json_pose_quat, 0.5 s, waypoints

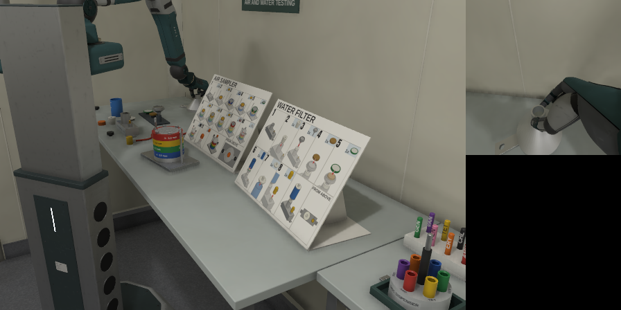R 727 -58 984, 51 43 -75, 65 -76 1, 13, tips 15 27 124, 15 66 125, 7 45 63. Base. Camera -985 -927 1412, 87 35 -36, 38 -93 0
{"arm": {"position": [0.727, -0.058, 0.984], "rotation": [0.120, -0.876, -0.328, -0.334], "gripper": 0.013, "thumb": [0.015, 0.027, 0.124], "index": [0.015, 0.066, 0.125], "middle": [0.007, 0.045, 0.063]}, "base": [0.000, 0.000, 0.000]}

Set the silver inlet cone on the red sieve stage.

{"arm": {"position": [0.678, 0.037, 1.038], "rotation": [0.144, -0.850, -0.388, -0.325], "gripper": 0.000, "thumb": [0.017, 0.044, 0.119], "index": [0.018, 0.049, 0.120]}}
